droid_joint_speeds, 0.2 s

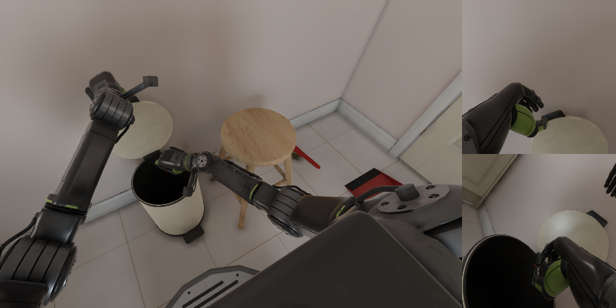R joints 26 8 -28 55 73 -22 -68, 603 -54 392, 42 22 -88, 63 62 46, 0, tips 18 36 107, 20 51 107, 6 44 65, -10 41 58, -22 41 52. L joints 51 -2 -44 70 164 59 -114, 701 -21 673, 55 -17 -82, -83 -22 -51, 22, tips 15 -28 125, 21 -65 126, 4 -65 125, -13 -66 121, -27 -68 110. Torso joints 122. Camera 87 -37 1083, 53 -30 -79, -49 -87 0

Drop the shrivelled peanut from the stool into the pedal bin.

[0.03, -0.21, 0.15, -0.40, 0.76, 0.09, -1.05, 1.00, 0.000, 0.000, 0.000, 0.000, 0.000, 0.000, 0.000, 0.000, 0.000, 0.000, 0.000, 0.000, 0.000, 0.000, 0.000, 0.00, 0.00, 0.00, 0.00, 0.00, 0.00, 0.00, 0.77, 0.000, 0.000, 0.000, 0.000, 0.000, 0.000, 0.000, 0.000, 0.000, 0.000, 0.000, 0.000, 0.000, 0.000, 0.000, -0.001]
